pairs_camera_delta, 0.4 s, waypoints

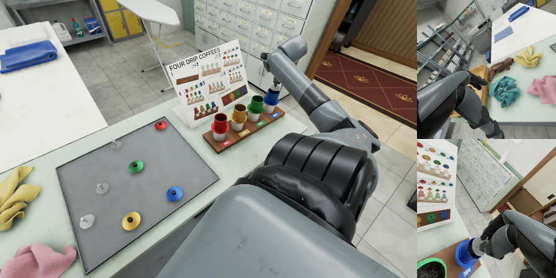R 305 -257 821, 1 61 79, 39 -73 56, 3, tips 17 37 123, 24 56 124, 6 57 125, -14 43 56. L -586 349 95, 1 64 77, 89 35 -30, 96, tips 17 13 122, 29 -106 123, 6 -107 125, -18 -107 121. Base. Head -52 50. Camera 659, 0 -64 -77

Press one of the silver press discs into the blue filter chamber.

R: position x=-2 y=+7 z=+8 grip=-3 thumb thumb_x=+0 thumb_y=+8 thumb_z=-2 index index_x=+0 index_y=-3 index_z=-1 middle middle_x=+0 middle_y=-5 middle_z=-2 ring ring_x=+0 ring_y=+0 ring_z=+0 | L: position x=+0 y=+0 z=+0 | base forward=+0 left=+0 turn_left=+0.0
